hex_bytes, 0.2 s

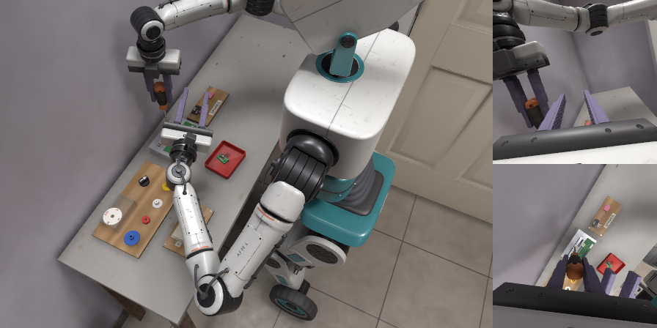R -247 889 782, -5 100 2, 100 5 -5, 33. L -146 868 769, 11 -5 99, 98 20 -10, 47. Base. Camera 1887, -1 85 53, 100 1 0

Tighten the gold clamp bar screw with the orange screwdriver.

7FD7FE868800800800FF1800800800800800800A2E800800800
